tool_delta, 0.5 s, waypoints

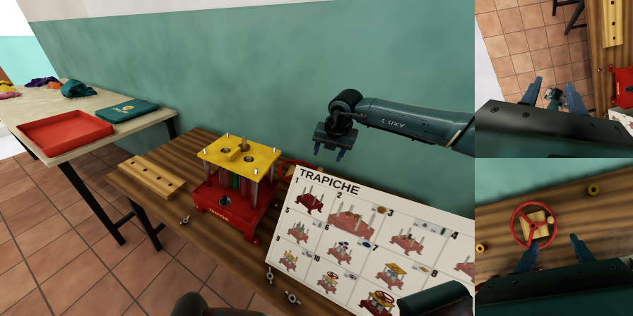R 313 348 496, 19 94 28, 84 -1 -54, 62. L -402 199 131, -14 96 23, 84 -1 54, 46. Base. Head -13 36. Camera 551, 0 59 81, 100 0 0

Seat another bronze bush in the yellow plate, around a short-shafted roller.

R576637616500500500500 L500500500 B500500500 E501500
